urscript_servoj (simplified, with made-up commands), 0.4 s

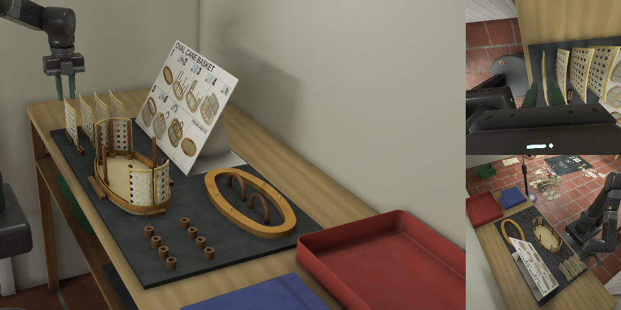R joints -47 19 96 0 65 -41, 377 244 154, 0 -1 -100, 100 -2 0, 24. Torso joints 372. Base. Camera -58 -1510 824, 45 78 -44, 87 -49 4
servoj([-0.8218, 0.3249, 1.6841, -0.0043, 1.1377, -0.7228])
rq_move(199)
set_torso([0.372])
set_base([0.000, 0.000, 0.0000])

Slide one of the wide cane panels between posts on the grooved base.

servoj([-0.8178, 0.3379, 1.6987, -0.0024, 1.1079, -0.7259])
set_base([0.000, 0.000, 0.0001])
